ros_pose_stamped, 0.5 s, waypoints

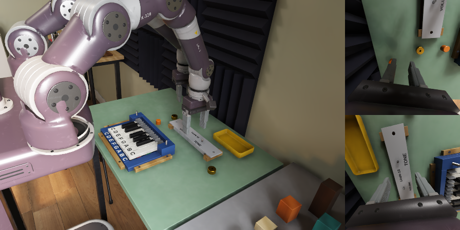R 504 -95 59, -1 -1 -100, -100 -1 1, 66. L 585 90 77, 3 0 -100, -97 23 -3, 34. Base. Camera 16 -668 541, 48 71 -50, 84 -54 5
right_pose: {position: {x: 0.5041, y: -0.0946, z: 0.0591}, orientation: {x: 0.711, y: -0.703, z: 0.000, w: 0.005}}
right_gripper: {position: 0.0661}
left_pose: {position: {x: 0.5846, y: 0.0898, z: 0.0770}, orientation: {x: -0.621, y: 0.784, z: -0.012, w: 0.011}}
left_gripper: {position: 0.0340}
base: {forward: 0.0000, left: 0.0000, turn_left: 0.000}

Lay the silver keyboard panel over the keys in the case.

right_pose: {position: {x: 0.5045, y: -0.0940, z: 0.0550}, orientation: {x: 0.712, y: -0.703, z: 0.004, w: 0.002}}
left_pose: {position: {x: 0.6290, y: 0.1098, z: 0.0535}, orientation: {x: -0.702, y: 0.711, z: -0.027, w: 0.025}}
base: {forward: 0.0001, left: 0.0000, turn_left: 0.000}
